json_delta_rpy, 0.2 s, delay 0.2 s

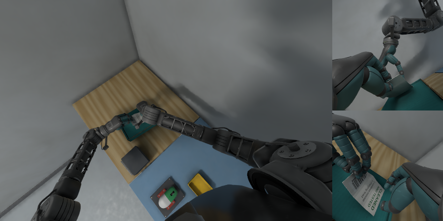R 508 -58 114, 0 0 -100, 100 2 0, 32, tips 15 24 124, 21 70 125, 4 71 125, -12 71 121. L 506 28 126, 2 -82 -57, -2 57 -82, 0, tips 16 -41 123, 21 -51 125, 4 -52 125, -12 -46 121. Base. Camera 207 -30 855, 31 -19 -93, -53 -85 0

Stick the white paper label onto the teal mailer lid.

{"right": {"position": {"x": -0.4, "y": 6.6, "z": -9.1}}, "left": {"position": {"x": 0.2, "y": 6.4, "z": -15.0}}}
